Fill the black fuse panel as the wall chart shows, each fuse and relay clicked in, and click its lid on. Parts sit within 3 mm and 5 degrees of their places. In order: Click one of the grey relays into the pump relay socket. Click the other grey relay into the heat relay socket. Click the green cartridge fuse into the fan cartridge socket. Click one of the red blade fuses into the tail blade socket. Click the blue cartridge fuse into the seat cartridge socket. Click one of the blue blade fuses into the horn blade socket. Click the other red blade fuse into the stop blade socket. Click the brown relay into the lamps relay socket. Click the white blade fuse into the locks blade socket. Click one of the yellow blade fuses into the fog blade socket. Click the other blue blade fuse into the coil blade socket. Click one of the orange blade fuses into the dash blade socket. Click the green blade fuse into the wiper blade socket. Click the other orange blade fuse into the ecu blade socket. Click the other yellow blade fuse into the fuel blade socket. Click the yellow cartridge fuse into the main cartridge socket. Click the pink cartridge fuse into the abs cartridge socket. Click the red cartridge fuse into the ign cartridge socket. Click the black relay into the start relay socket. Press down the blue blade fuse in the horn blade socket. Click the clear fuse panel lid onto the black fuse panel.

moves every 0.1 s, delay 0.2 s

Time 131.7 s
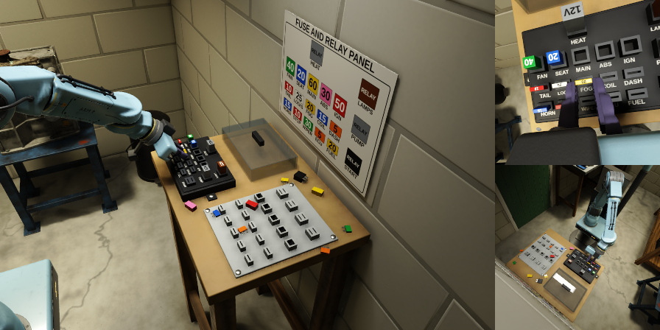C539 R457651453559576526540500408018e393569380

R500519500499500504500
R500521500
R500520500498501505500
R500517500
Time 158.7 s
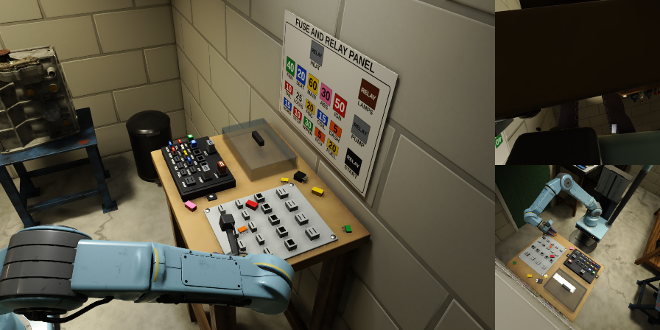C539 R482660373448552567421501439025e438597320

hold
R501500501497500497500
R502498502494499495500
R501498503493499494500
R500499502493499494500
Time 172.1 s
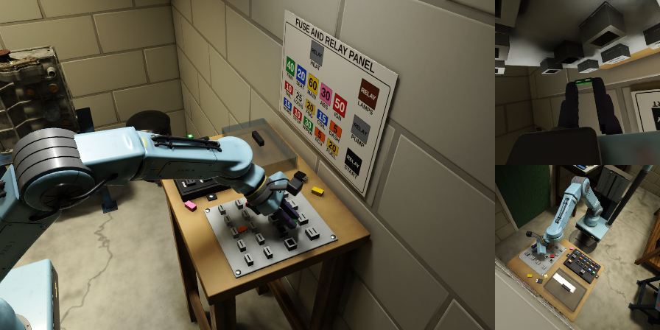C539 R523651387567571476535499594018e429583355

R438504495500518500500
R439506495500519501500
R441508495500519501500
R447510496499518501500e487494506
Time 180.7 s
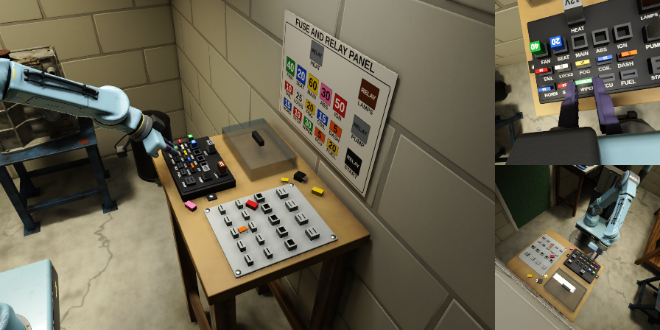C539 R452646451558577526540501408018e370567389

R500509500
R500508500
R500507500
R500505500
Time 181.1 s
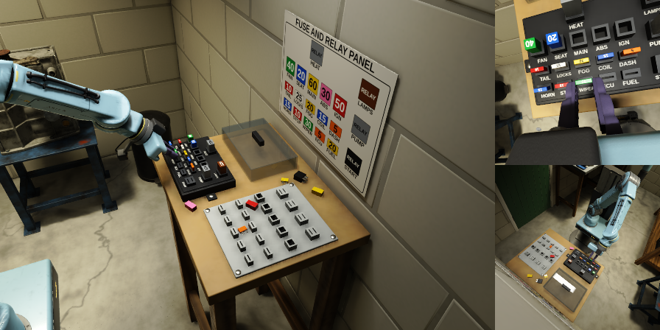C539 R452649451558577526540501408018e370568390

R500505500
R500506500
R500506500
R500505500499500501500
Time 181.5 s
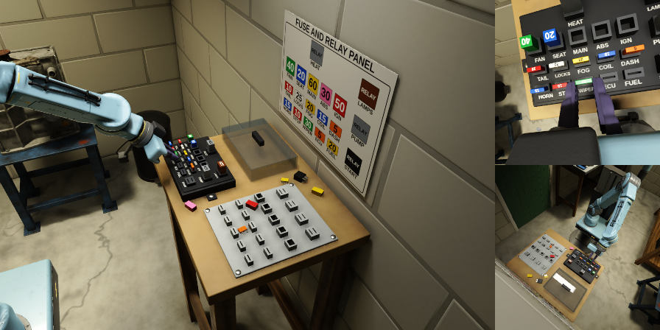C539 R452651451559577526540501408018e370569392

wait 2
R500508500
R500511500499500502500
R500514500
R500517500
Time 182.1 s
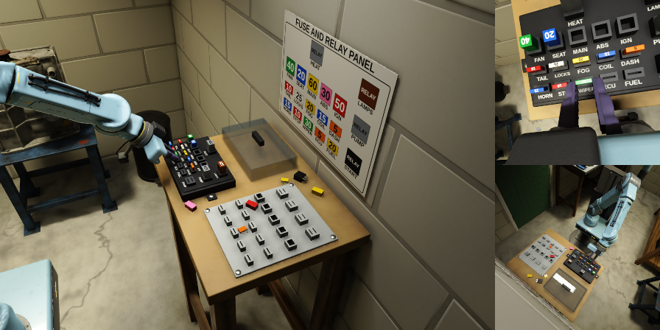C539 R452651451559577526540501408018e369569392

R501519501498500503500
R501520501498500504500
R501517500
hold
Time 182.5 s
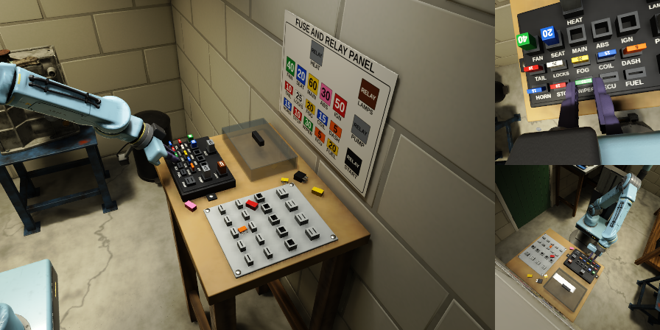C539 R452652451559576526540500408018e370570393

R500512500
R500508500499501503500
R500504500500501502500
R500501500
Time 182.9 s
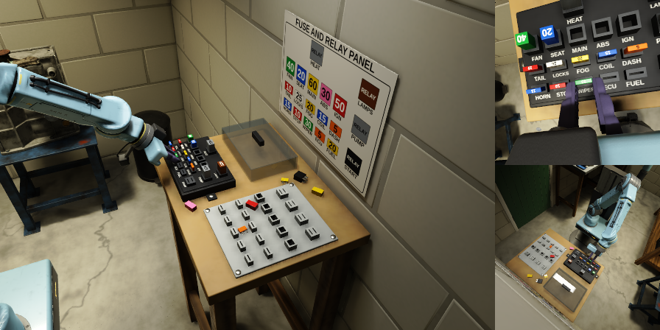C539 R452652451559577526540500408018e370569393

R500501500500500501500
hold
hold
R499500500500500500510
R499500500500500500505
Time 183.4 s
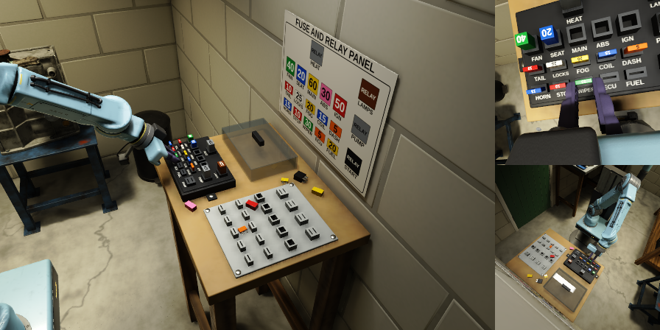C539 R452652451558577526540500408018e370569393

hold
hold
hold
hold
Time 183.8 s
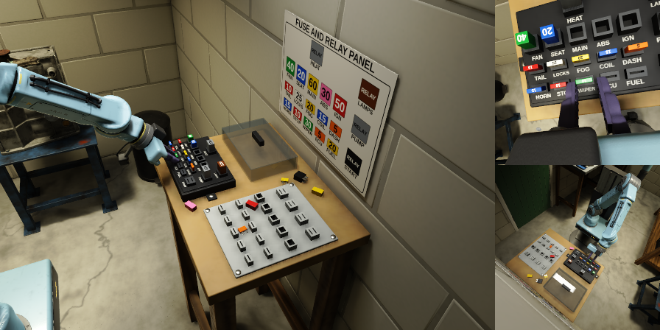C539 R451652451558577526540500408023e370569393

R498492499
R497484497500500501500
R504481487497499505500
R515485476495498510504
R525490467494498512500e527494477
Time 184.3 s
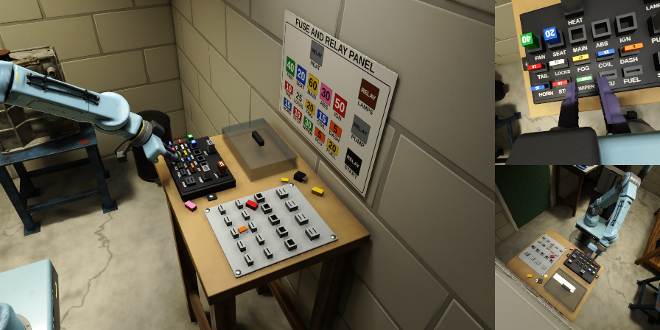C539 R451649450558577526540500408023e369568390

R529495464494497512500e526498484
R532498462494497512500
R537499457494497512500
R539502455493497513500
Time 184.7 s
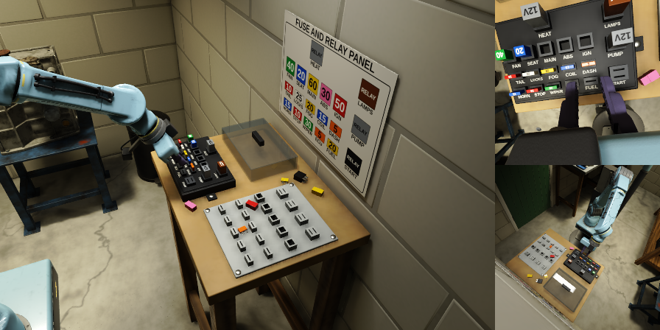C539 R460644438544587521543500410027e380565380

R540504455493497513500
R541505454493497513500
R540506454493497513500
R537510457493497512500
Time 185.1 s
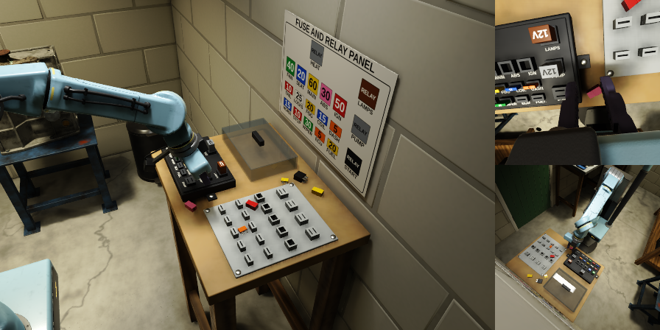C539 R476644419526596513547500412027e395568377

R535513460493497512500
R526516470495497511500
R514517483496498507500
R505514492498499504500
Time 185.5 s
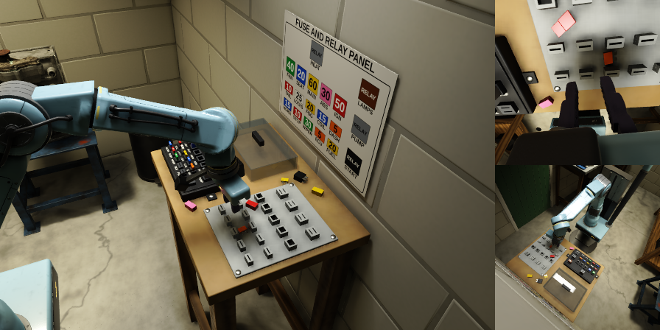C539 R492648400507600504551500414027e413577375

R501506498499500501500
R501502499
hold
hold
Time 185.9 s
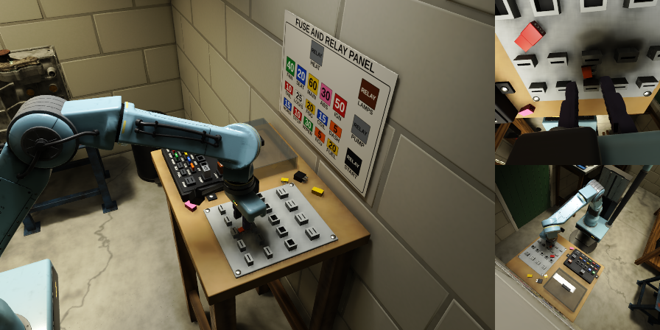C539 R496654395500600501552501415027e420582375

R501507499
R502514497500499500500
R501516497
R500512499
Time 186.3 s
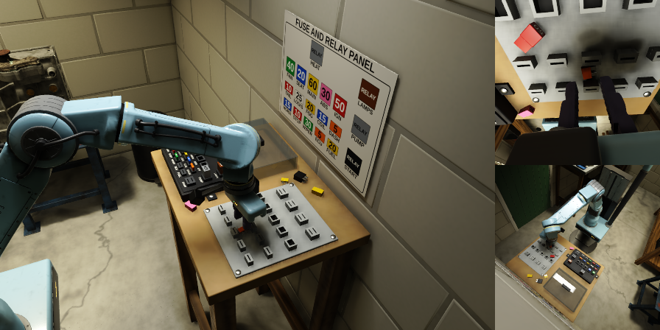C539 R496655395500600501552501415027e420582376

R500508501
R500506500
R501503499
R501502498
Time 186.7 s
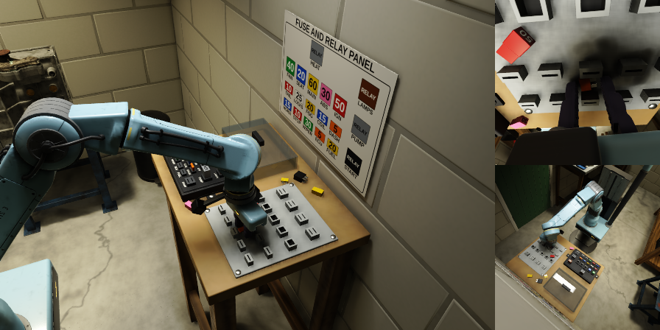C539 R497660394500600501553501415027e422583376

hold
R501502498500500500490
R501502498500500500490
R501502499500500500475
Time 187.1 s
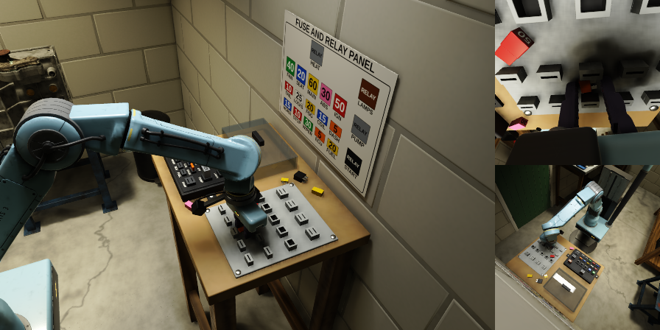C539 R497661394500600501553501415027e422583376

hold
hold
hold
hold
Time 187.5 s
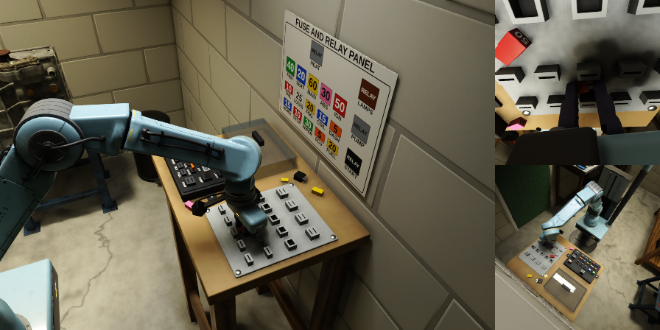C539 R497661394500600501553501415018e422583376

hold
R500494500
R499486499500502500500
R491480495500510500500
R482481490500519500500
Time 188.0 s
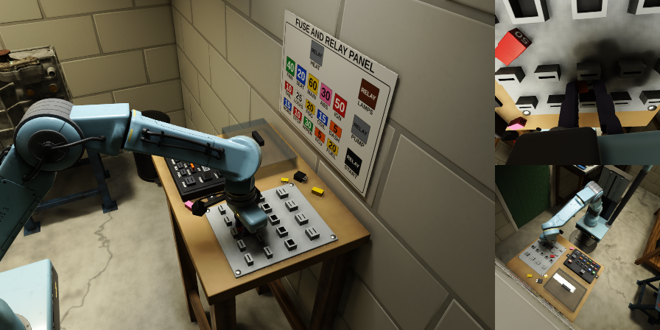C539 R497660394500600501553501415018e422583376

R471486485500527500500
R464496480500531501500
R464507481500530501500e472483499
R470515483500527500500
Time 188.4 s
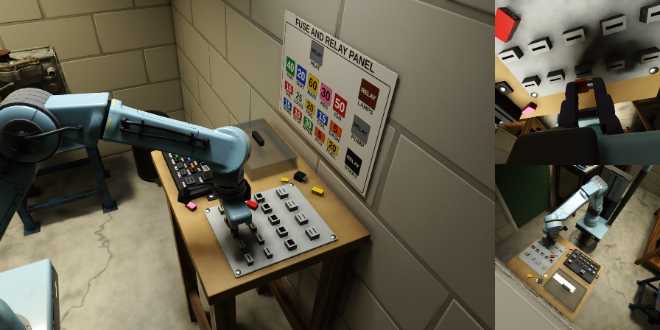C539 R490652390500600501529501404018e414576374

R481519490499519500500
R492518495499510500500
R498515499500504501500
R499509499
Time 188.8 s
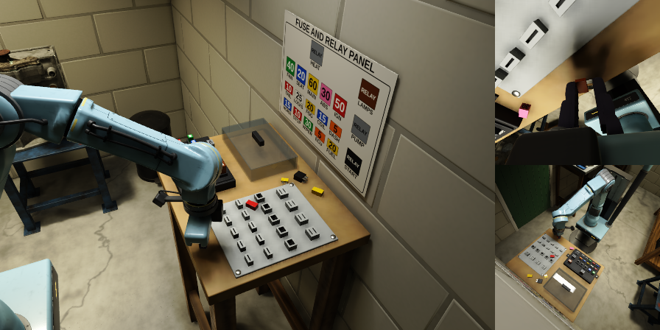C539 R477658383500600501491501400018e404571374

R500505500500500500500
R500503501500500500510
R500502501500500500507
hold
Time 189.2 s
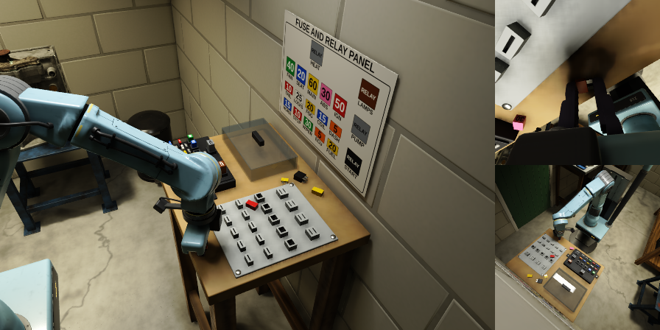C539 R476662382499600501487501401018e406572375

hold
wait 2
R500498500
R500494501499498501500
R499492502496490505500
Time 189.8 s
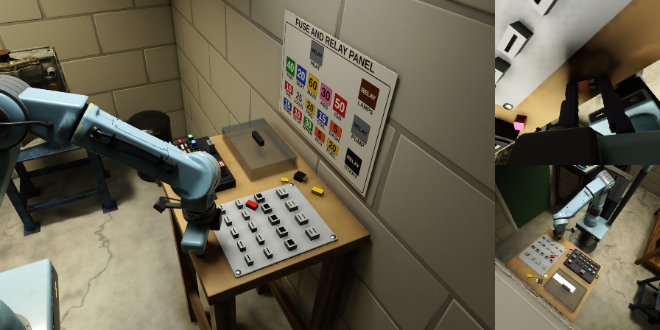C539 R476662383500600501487501401025e406572375

R498495501492480510500
R497497499489473514500
R495498498487468516500
R495498498487467517500
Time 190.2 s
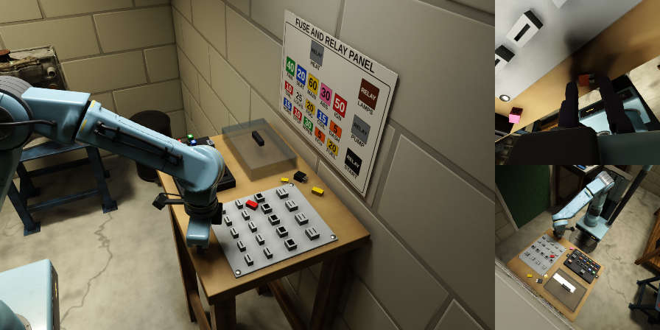C539 R476660383495600496497496400025e407573376

R496498498486467517500
R497498497486467517500
R497498498486466518500
R497498498486466518500
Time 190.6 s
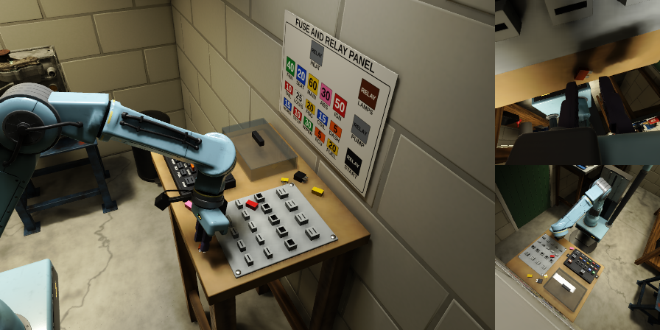C539 R474659382479594472545484412025e413579381

R498498498486466517500
R499498498487468516500
R500500499489472514500
R500502499491479511500
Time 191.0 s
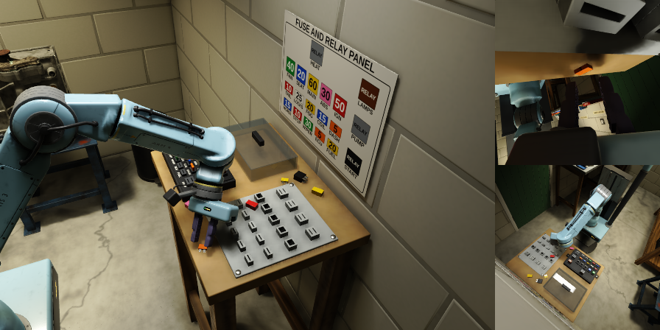C539 R473658381480577439589488456025e414583387

R500503499494487507500
R500505499498494503500
R500507500
R500507500500500500500
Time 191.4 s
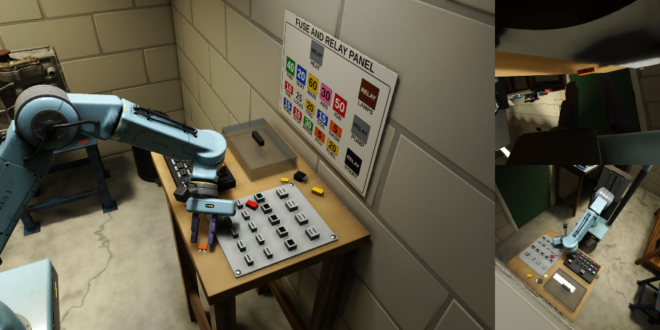C539 R473658381490565425599500488025e413584391

R500506500
R501503500
R503502500500500500475
hold
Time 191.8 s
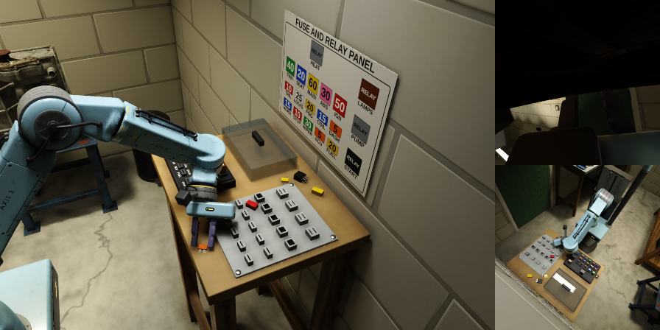C539 R473661380491565424599501489025e414585392

hold
hold
hold
hold
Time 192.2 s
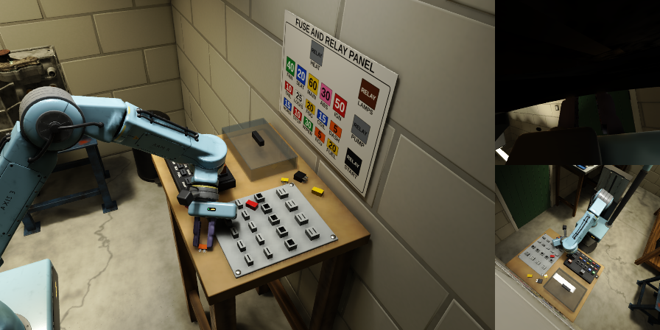C539 R474661380492564424599500489019e414586392

hold
hold
R499495500
R498488501502501499500
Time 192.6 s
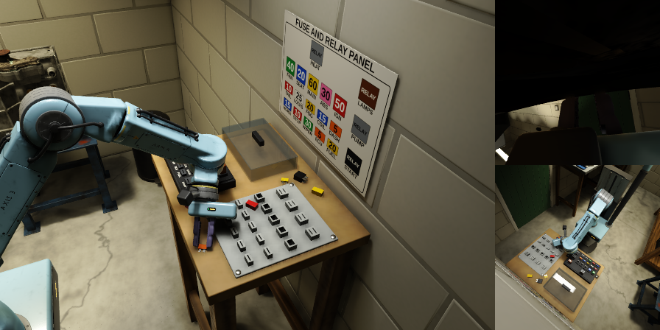C539 R474661380492564424599500490018e414586392

R496481508508505494500
R494479518515510489500
R490481530521513485500
R487484539524515483500
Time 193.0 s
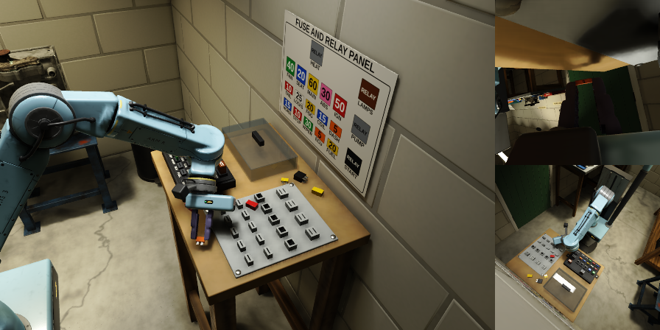C539 R473656382492568428599497487018e412583390

R485487545525516482500
R484490547526516482500
R484491548526516482500
R485492548526516482500e471485491
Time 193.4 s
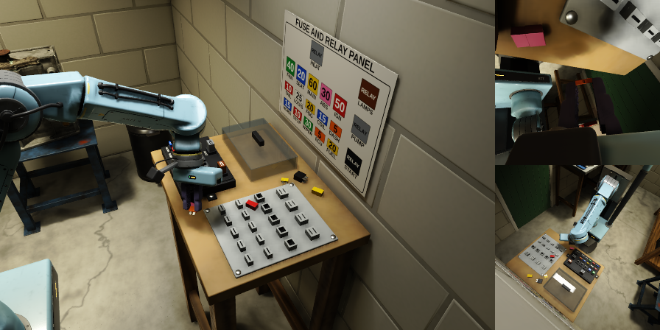C539 R467649400501592460589481459018e403574383

R486493549525516482500
R486494548525516481500
R487495543524515482500
R488496540523514484500
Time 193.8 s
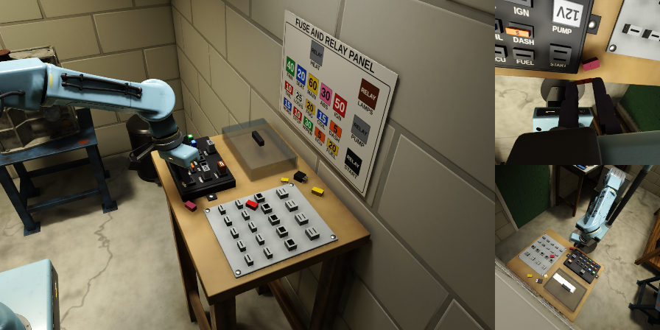C539 R461645419518598490573479434018e391567379

R490497535521513485500
R492498528518512486500
R494500524517510487500
R496504517513508490500
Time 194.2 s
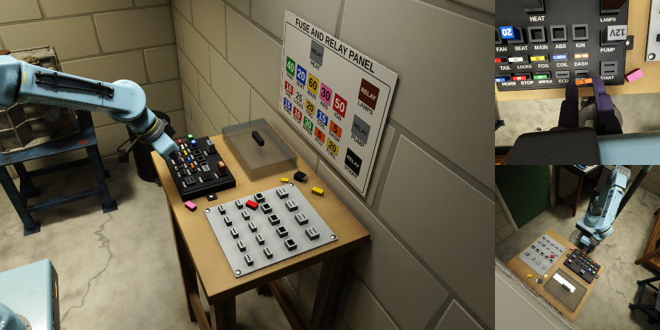C539 R456644438545588517550491414018e381564377

R498508509509505494500
R499507503505503497500
hold
hold
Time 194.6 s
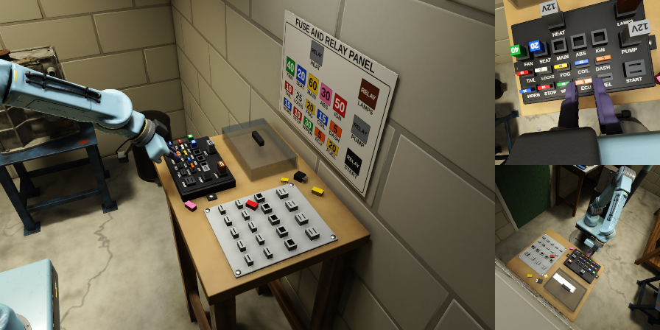C539 R454645444557578525541499409018e375565382

hold
R501504500
R501508500
R500509500
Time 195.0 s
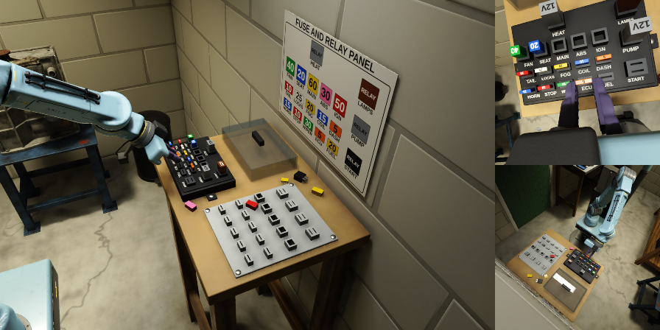C539 R454646444558577526540501408018e374565383

R499507500
R500506500
R501506500
R500505500
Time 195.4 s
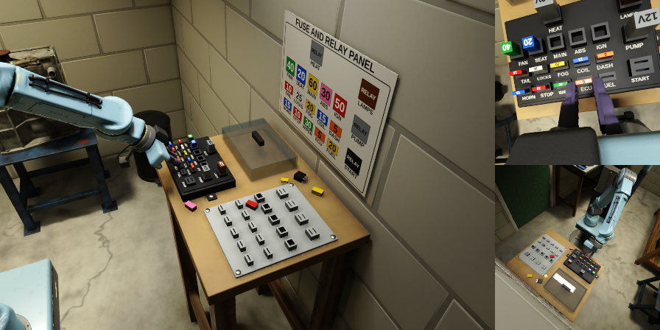C539 R454650444558577526540501408018e374566385

R500506500
hold
hold
R500508500499500502500
